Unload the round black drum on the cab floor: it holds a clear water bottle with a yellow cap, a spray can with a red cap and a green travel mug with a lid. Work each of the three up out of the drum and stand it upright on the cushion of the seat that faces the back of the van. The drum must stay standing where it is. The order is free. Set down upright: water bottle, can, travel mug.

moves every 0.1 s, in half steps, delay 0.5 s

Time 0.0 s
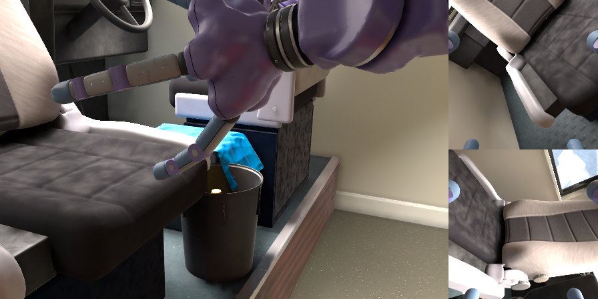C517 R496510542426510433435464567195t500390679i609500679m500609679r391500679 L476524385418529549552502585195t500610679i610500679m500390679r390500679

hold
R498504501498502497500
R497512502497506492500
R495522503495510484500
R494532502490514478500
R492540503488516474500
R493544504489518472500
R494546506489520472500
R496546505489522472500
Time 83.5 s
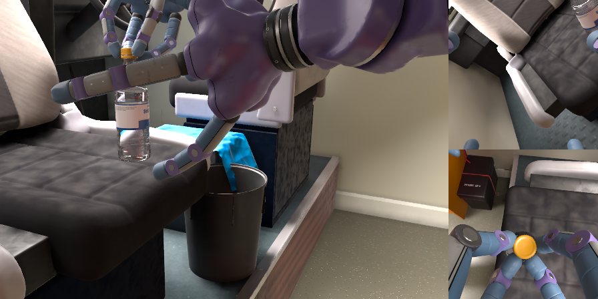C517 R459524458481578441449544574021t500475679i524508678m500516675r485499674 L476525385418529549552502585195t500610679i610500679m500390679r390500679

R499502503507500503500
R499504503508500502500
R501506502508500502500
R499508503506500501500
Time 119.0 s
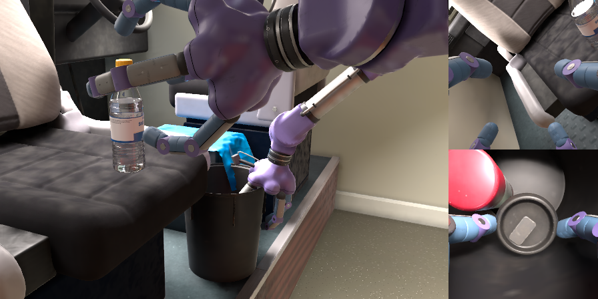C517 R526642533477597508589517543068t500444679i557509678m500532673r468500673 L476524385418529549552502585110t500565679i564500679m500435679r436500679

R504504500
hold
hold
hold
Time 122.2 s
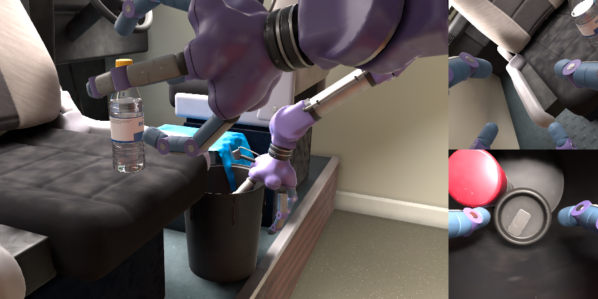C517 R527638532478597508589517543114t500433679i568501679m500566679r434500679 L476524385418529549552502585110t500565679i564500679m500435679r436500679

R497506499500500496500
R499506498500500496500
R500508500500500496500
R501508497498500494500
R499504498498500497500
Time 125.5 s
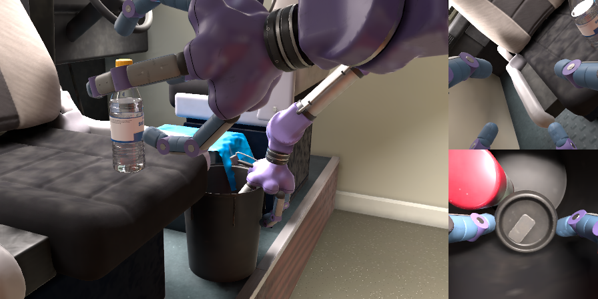C517 R526641532480598507589515543052t500444678i556509677m500515668r485500667 L476524385418529549552502585110t500565679i564500679m500435679r436500679

hold
Ri474481492m501497498
Rt500519495i475480493m501498499r501500500
Rt500517495i478479494m501501500r498500501
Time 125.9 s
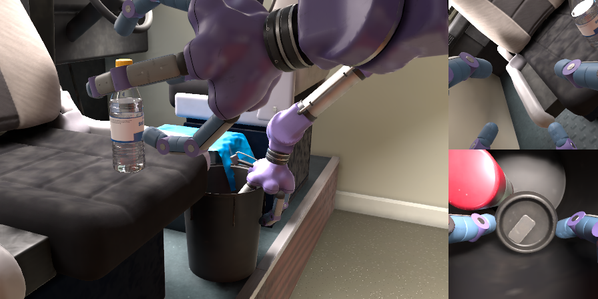C517 R526641532480598508589515543051t500444678i556509677m499514669r488500668 L476524385418529549552502585110t500565679i564500679m500435679r436500679

R505504497t500515496i481480495m501503501r496500502
Rt500511498i487484497m500507504r491500505
R503502498t500507499i493488499m500513507r487500507
Rt500505499i494490499r488500506
hold
Rt500508498
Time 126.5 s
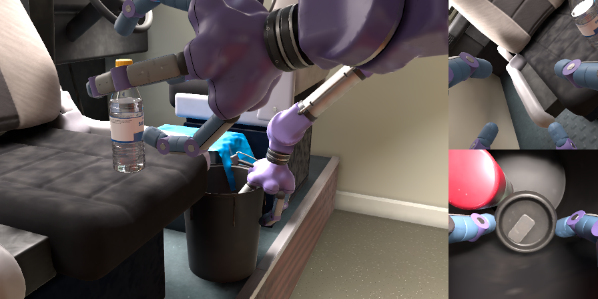C517 R526641532480598508589515542051t500443678i556508678m500514669r488500668 L476524385418529549552502585110t500565679i564500679m500435679r436500679

Rm500501500
Ri491493499
hold
hold
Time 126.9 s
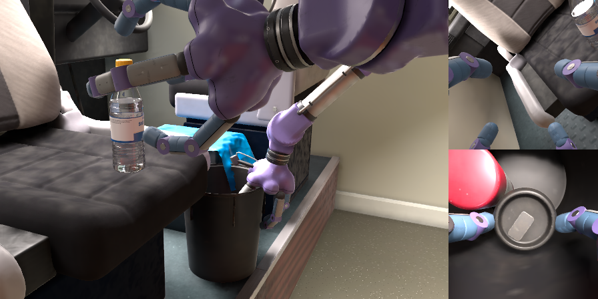C517 R526642532480598507589515543064t500441679i560504679m500525675r476500675 L476524385418529549552502585110t500565679i564500679m500435679r436500679

hold
hold
hold
hold
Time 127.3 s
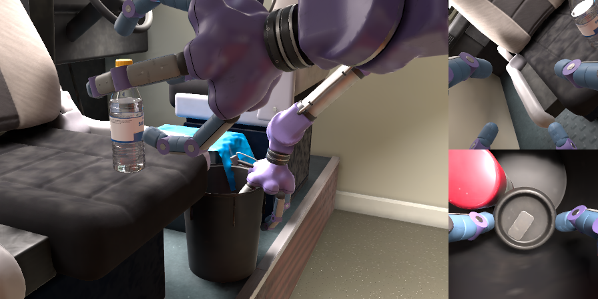C517 R527642532480598507589515542067t500441679i561503679m500528676r473500676 L476524385418529549552502585110t500565679i564500679m500435679r436500679

hold
hold
Rt500508499
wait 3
R502498499
R502494499
R502490499
R498486501t500505499i492496499
R498486501t500501500i498499500
R502488499t500496500i503502500m500501500r499500500
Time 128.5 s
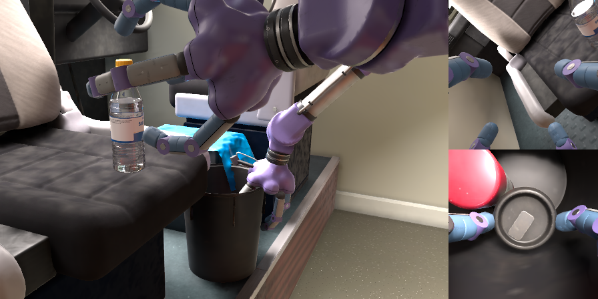C517 R526642532480598507589515543067t500441679i561503679m500528676r472500676 L476524385418529549552502585110t500565679i564500679m500435679r436500679

R503492498t500493500i507502500m500504500r496500500
Rt500487500i514501500m500522501r478500501
Rt500485500i516499500m500537502r463500502
Rt500492500i509498500m500533502r467500502
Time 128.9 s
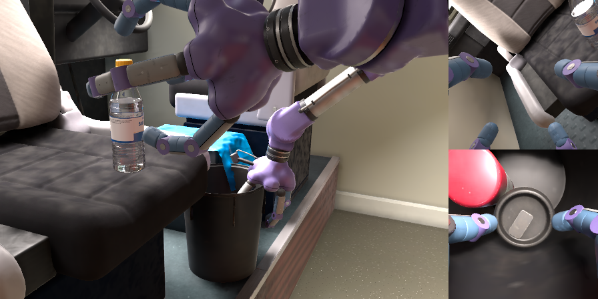C517 R527639532480598507589515542064t500444679i559500679m500528676r472500676 L476524385418529549552502585110t500565679i564500679m500435679r436500679

Rt500501500i501498500r479500501
Ri494499499m500509500
Ri494500500
Ri496500500
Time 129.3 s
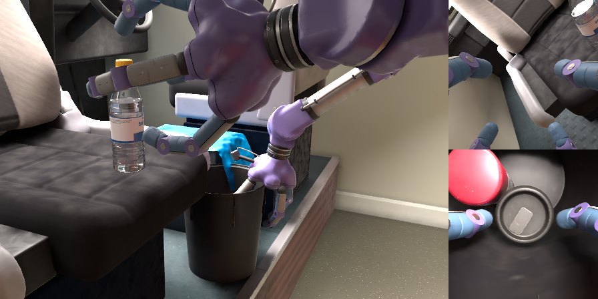C517 R527638532480598507589515543087t500434679i568502679m500540677r460500677 L476524385418529549552502585110t500565679i564500679m500435679r436500679

hold
R501504502
R501510502501500497500
R498512501500500496500
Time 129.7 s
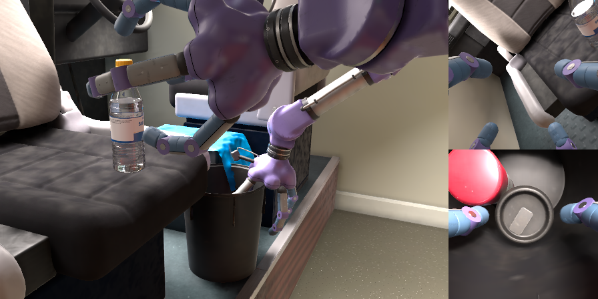C517 R527638532480598507589515543116t500431679i571500679m500567678r433500679 L476524385418529549552502585110t500565679i564500679m500435679r436500679

R497512499
R500510500499500498500
R503506501
hold
R502502499501500502500
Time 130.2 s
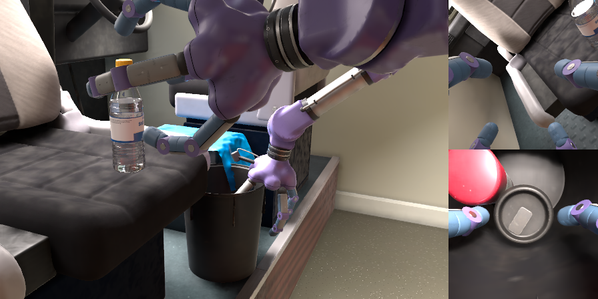C517 R528639532481598507589514543117t500431679i568500679m500568678r432500679 L476524385418529549552502585110t500565679i564500679m500435679r436500679

R498502501
R500504500
R498502501499500503500
R500502500
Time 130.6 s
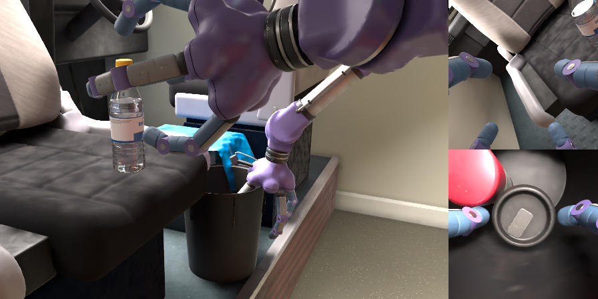C517 R527641532482598507590513543117t500432679i568500679m500568678r432500679 L476525385418529549552502585110t500565679i564500679m500435679r436500679

hold
hold
hold
Rt500505500i495500500m500495500r505500500
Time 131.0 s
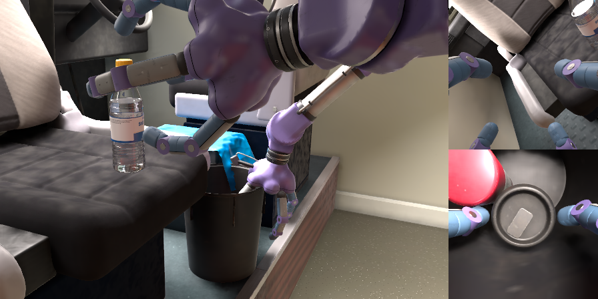C517 R527642532482598507589514543117t500432679i568500679m500568678r432500679 L476524385418529549552502585110t500565679i564500679m500435679r436500679

hold
Rt500505500i495500500r505500500
Rt500505500i495500500m500495500r505500500
Rt500500499i500499500r505500500
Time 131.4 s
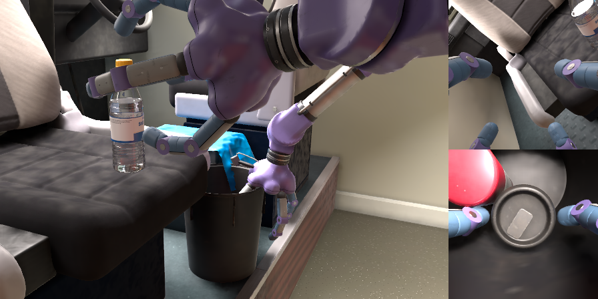C517 R527642532481598507589515543117t500432679i568500679m500568678r432500679 L476525385418529549552502585110t500565679i564500679m500435679r436500679

Rt500499500m500496500r505500500
Ri500499500m500496500r505500500
Rm500496500r505500500
Rm500496500r505500500
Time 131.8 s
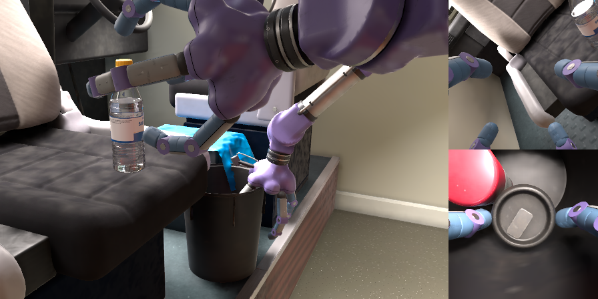C517 R527642532481598507589515543108t500436679i565500679m500564678r437500679 L476524385418529549552502585110t500565679i564500679m500435679r436500679

Rm500496500r505500500
Rm500496500r505500500
Rm500496500r505500500
Rm500496500r505500500
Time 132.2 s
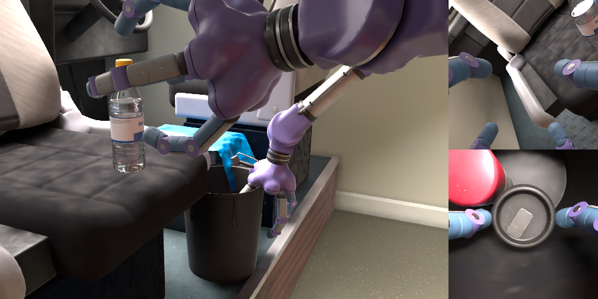C517 R527642532481598507589515543104t500435679i565500679m500559679r442500679 L476524385418529549552502585110t500565679i564500679m500435679r436500679

Rm500496500r505500500
Rm500496500r505500500
Rm500496500r505500500
Rm500496500r505500500
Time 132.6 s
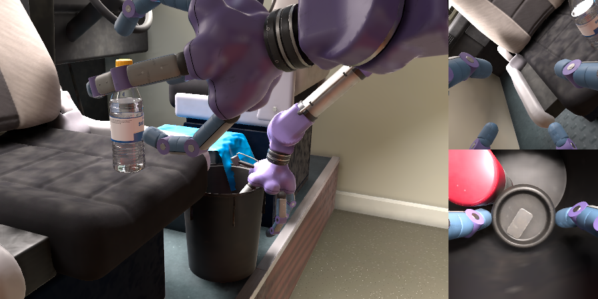C517 R527642532481598507589515543099t500435679i565500679m500554678r448500679 L476524385418529549552502585110t500565679i564500679m500435679r436500679

Rm500496500r505500500
Rm500496500r505500500
Rm500496500r505500500
Rm500496500r505500500
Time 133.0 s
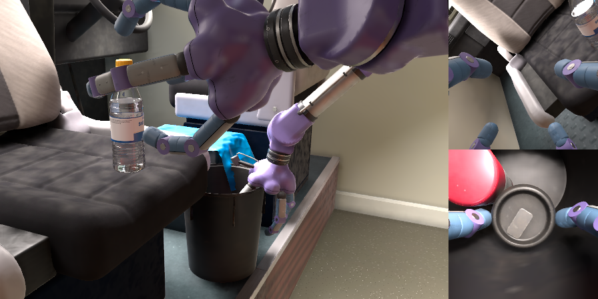C517 R527642532481598507589515543095t500435679i565500679m500550678r454500679 L476524385418529549552502585110t500565679i564500679m500435679r436500679

Rm500496500r505500500
Rm500496501r505500500
Rm500496501r505500500
Rm500495500r505500500
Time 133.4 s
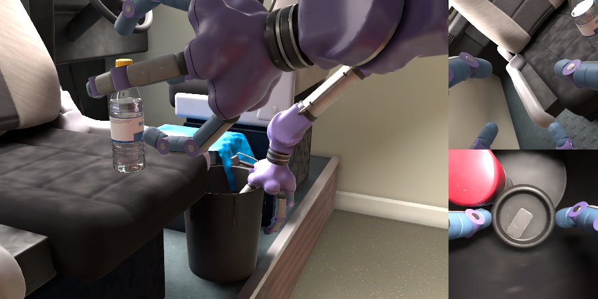C517 R527642532481598507589515543090t500435679i565500679m500545678r460500679 L476524385418529549552502585110t500565679i564500679m500435679r436500679

Rm500494500r505500500
Rm500494500r505500500
Rm500494500r505500500
Rm500494500r505500500
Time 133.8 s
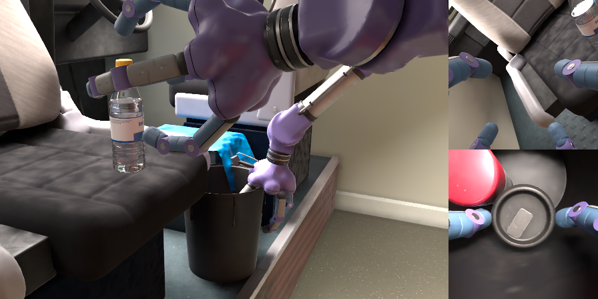C517 R527642532481598507589515543085t500435679i565500679m500540679r466500679 L476524385418529549552502585110t500565679i564500679m500435679r436500679

Rm500494500r505500500
Rm500494500r506500500
Rm500494500r506500500
Rm500494500r506500500
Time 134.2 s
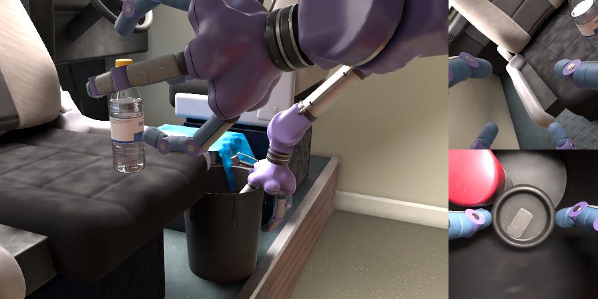C517 R527642532481598507589515543079t500435679i565500679m500534679r472500679 L476524385418529549552502585110t500565679i564500679m500435679r436500679

Rm500494500r506500500
Rm500493499r506500499
Rm500493499r506500499
Rm500494500r506500500
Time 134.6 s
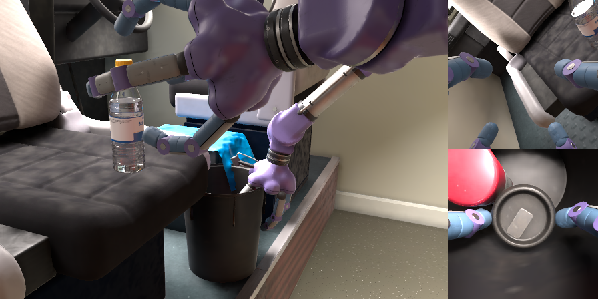C517 R527642532481598507589515543072t500435679i565500679m500527679r478500679 L476524385418529549552502585110t500565679i564500679m500435679r436500679

Rm500495500r505500500
Rm500494500r506500500
Rm500494499
Rm500493499r502501499
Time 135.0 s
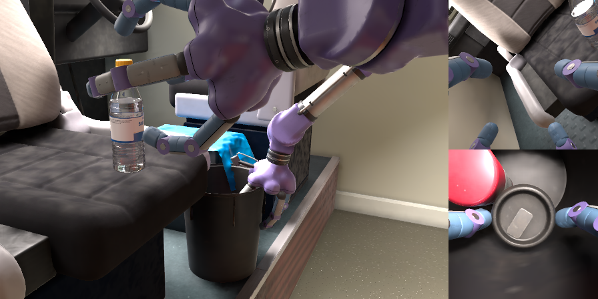C517 R527642532481598507589515543065t500435679i565500679m500520679r485500679 L476524385418529549552502585110t500565679i564500679m500435679r436500679

Rt500503500i496500500m499494497r506501497
Rt500509499i488500498m499487492r514501492
Rt500514497i480500496m499480487r521501487
Rt500515496i478499495m499478485r523501484
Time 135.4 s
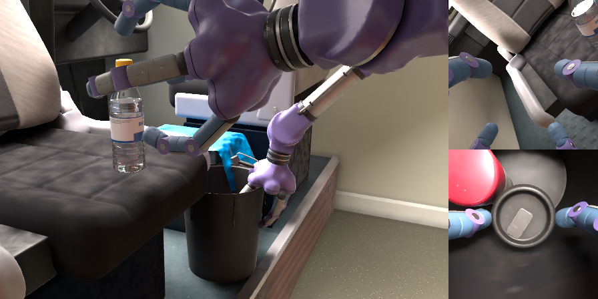C517 R527642532481598507589515543059t500435679i565500679m500514680r490499680 L476524385418529549552502585110t500565679i564500679m500435679r436500679

Rt500513497r522502485
Ri480496496
Ri480495496m498480487
hold
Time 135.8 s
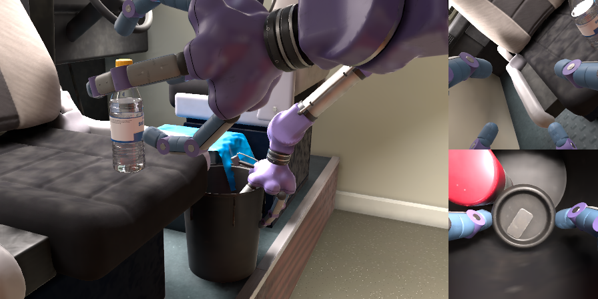C517 R527642532481598507589515543053t500438679i563501679m501511679r492498680 L476524385418529549552502585110t500565679i564500679m500435679r436500679

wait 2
R498498501
R498496501i480494496r522503486
R500494500
R500492500
R498490501
R498490501
